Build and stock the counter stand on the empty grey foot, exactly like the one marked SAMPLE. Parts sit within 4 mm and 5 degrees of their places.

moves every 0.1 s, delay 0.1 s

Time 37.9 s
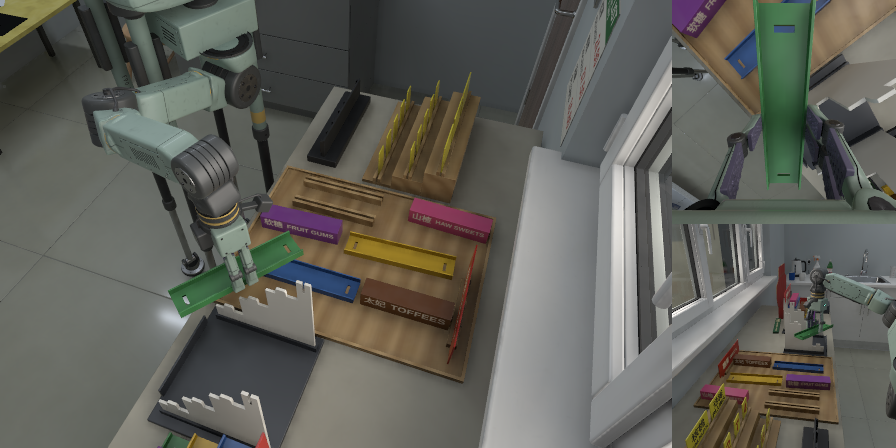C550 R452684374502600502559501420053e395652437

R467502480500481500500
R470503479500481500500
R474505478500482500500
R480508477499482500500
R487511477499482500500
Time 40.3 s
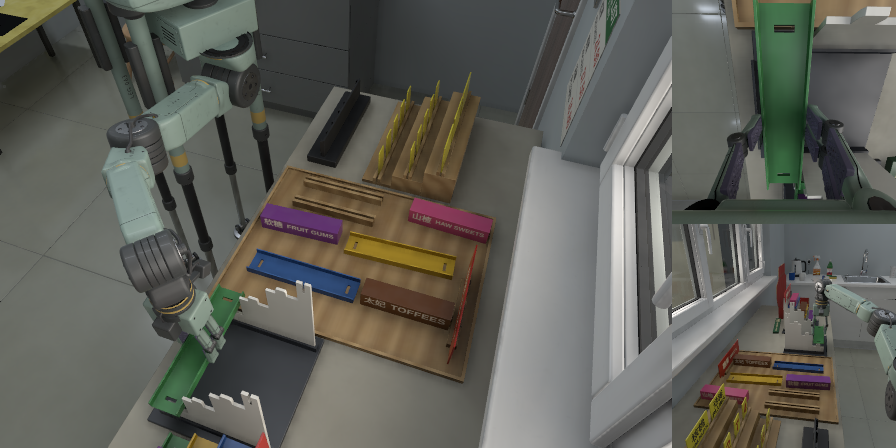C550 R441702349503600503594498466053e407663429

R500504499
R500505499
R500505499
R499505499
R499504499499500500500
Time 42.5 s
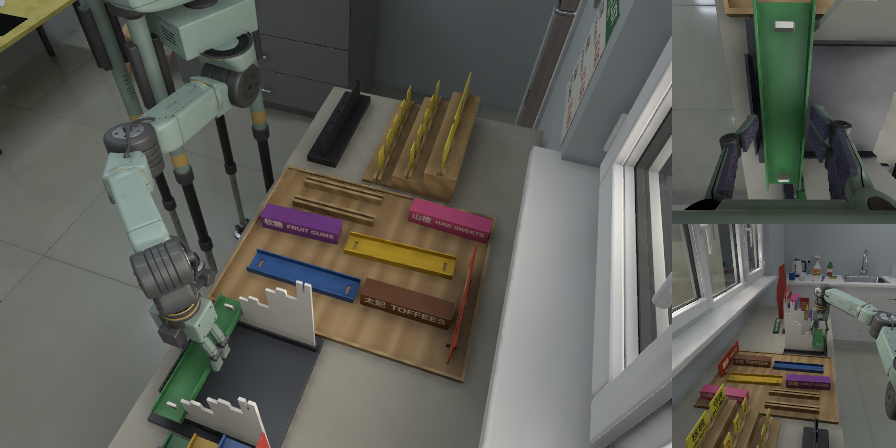C550 R441708348501600499594499466065e404664430

R500487504500501499500
R500487509501504498490
R501484519502508497500
R503479528502512496500
R504478533502515495500e473483518
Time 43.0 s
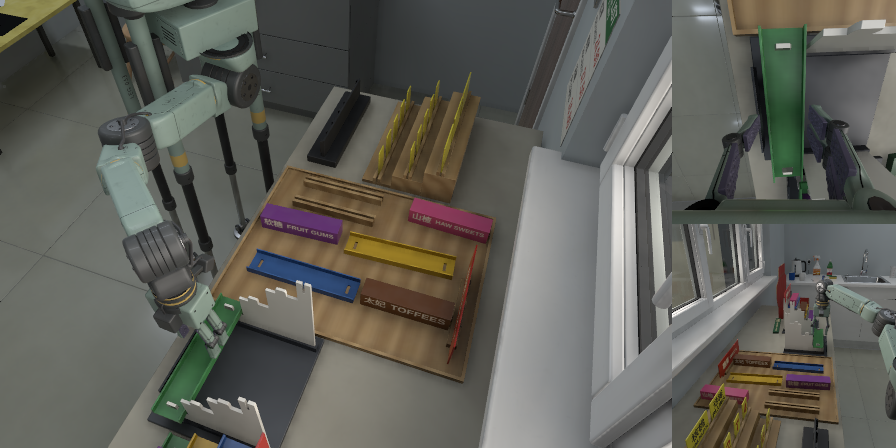C550 R441700354504600501591497458055e398661433

R505478537503517494500e473482519
R506482536504517494500e475490519
R508486535504517494500
R510491533504517494500
R512496532504517493500
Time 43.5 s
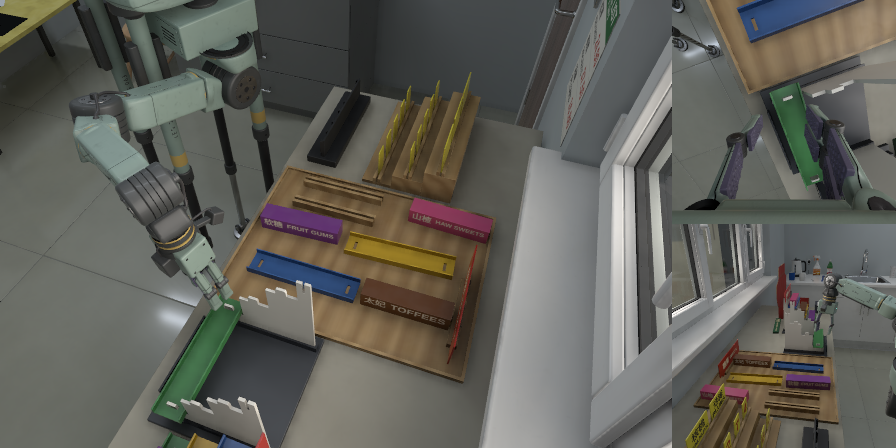C550 R444690374515599502573491432055e384655443

R513501531504518493500
R514504530504518494500
R515505530504517494500
R515505532504517493500
R514503533504517493500
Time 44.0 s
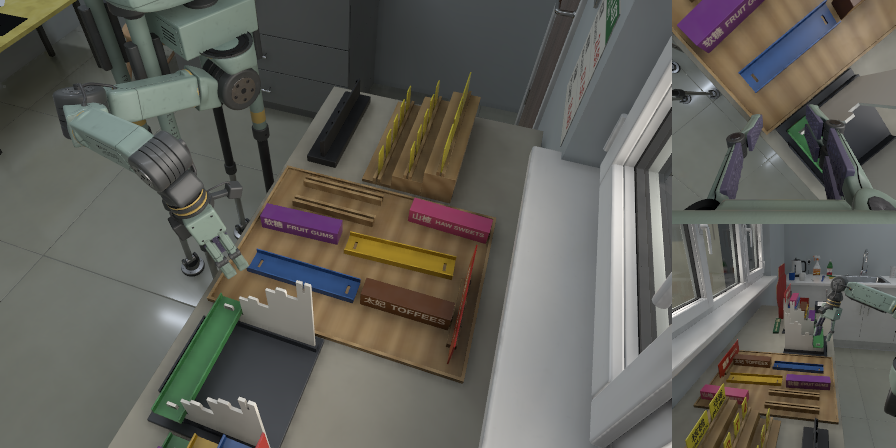C550 R452691391526596501545489411055e373657452

R514503534504517494500e483506517
R515504535504517494500e484508516
R515505534504517494500
R515506535504517494500
R516507536503516494500
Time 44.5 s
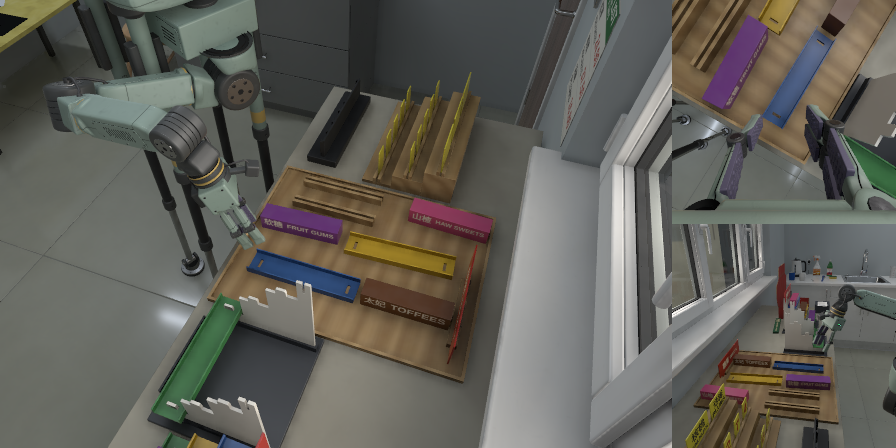C550 R459693409537593497513492401055e364659462

R516509536503517494500
R516510534503517493500
R516510533503516494500
R516510531503514495500
R513510524503511496500
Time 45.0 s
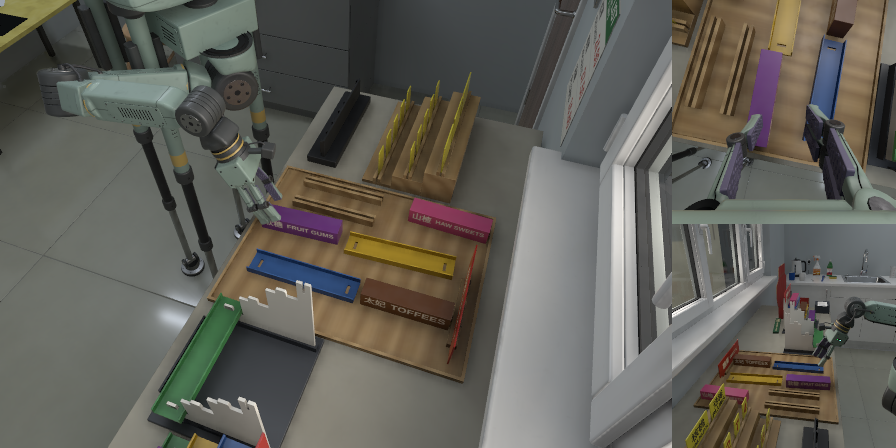C550 R468698429544589488481497402055e359657472

R509508516502507496500
R506508507501504498500
R505508501
R504507499
R502504499
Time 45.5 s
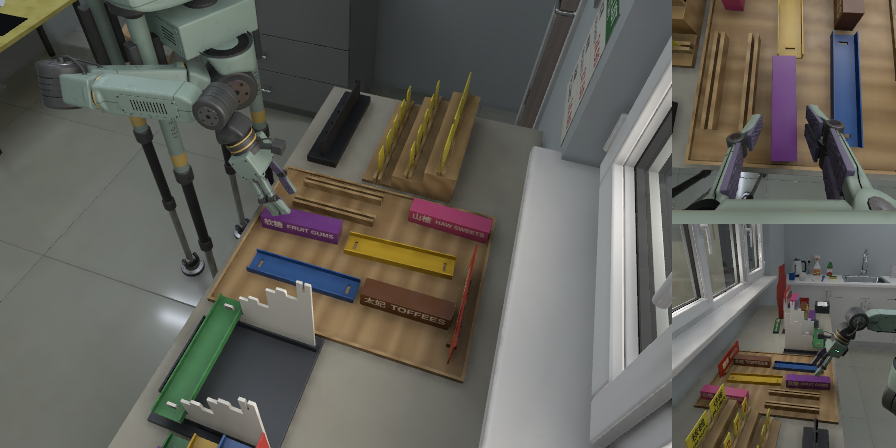C550 R472703434546588486471500404055e359657472

hold
R500500499
hold
hold
hold
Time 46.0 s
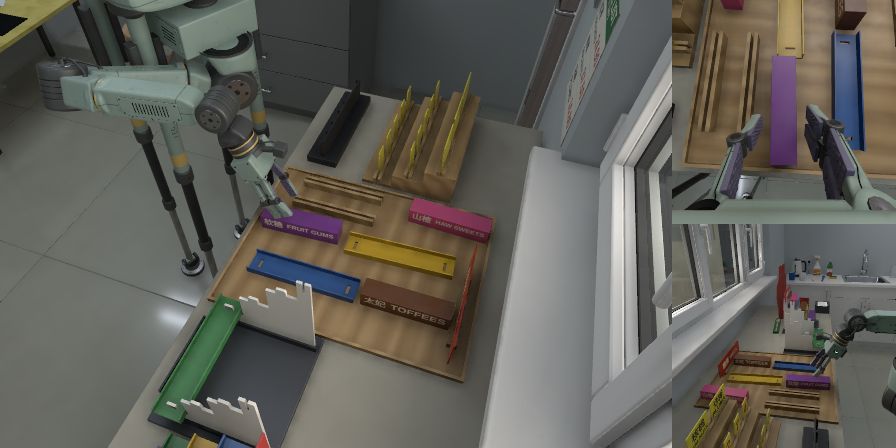C550 R473704434546588486471500404055e359657472

R503505500
R506510499
R510518497
R512523496
R511521496
